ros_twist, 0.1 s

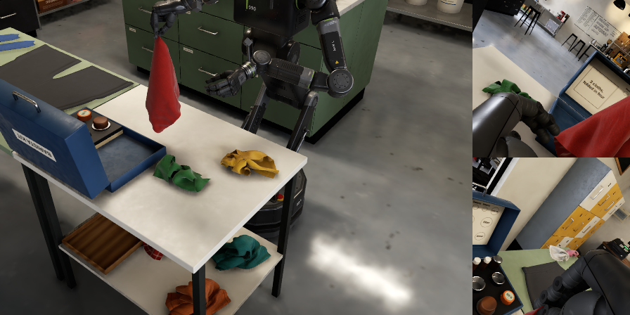R 588 -67 403, 19 -28 -94, 54 -77 34, 0, tips 18 44 124, 25 50 126, 6 42 123, -10 43 56, -22 42 51. L 461 47 198, 58 -76 -28, -80 -61 0, 40, tips 15 -19 124, 23 -74 126, 6 -74 125, -10 -40 66, -21 -39 60. Base. Camera 1643 998 1044, -65 -45 -61, -59 81 3

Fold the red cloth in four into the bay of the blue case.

right_twist: {linear: {x: 0.000, y: 0.000, z: 0.000}, angular: {x: 0.00, y: 0.00, z: 0.00}}
right_gripper: {position: 0.000}
right_thumb: {thumb_x: 0.000, thumb_y: 0.000, thumb_z: 0.000}
right_index: {index_x: 0.000, index_y: 0.000, index_z: 0.000}
right_middle: {middle_x: 0.000, middle_y: 0.000, middle_z: 0.000}
right_ring: {ring_x: 0.000, ring_y: 0.000, ring_z: 0.000}
right_little: {little_x: 0.000, little_y: 0.000, little_z: 0.000}
left_twist: {linear: {x: -0.013, y: -0.092, z: 0.005}, angular: {x: 0.11, y: 0.19, z: 0.45}}
left_gripper: {position: 0.040}
left_thumb: {thumb_x: 0.000, thumb_y: 0.000, thumb_z: 0.000}
left_index: {index_x: 0.000, index_y: 0.000, index_z: 0.000}
left_middle: {middle_x: 0.000, middle_y: 0.000, middle_z: 0.000}
left_ring: {ring_x: 0.000, ring_y: 0.000, ring_z: 0.000}
left_little: {little_x: 0.000, little_y: 0.000, little_z: 0.000}
cmd_vel: {linear: {x: 0.000, y: 0.000}, angular: {z: 0.00}}
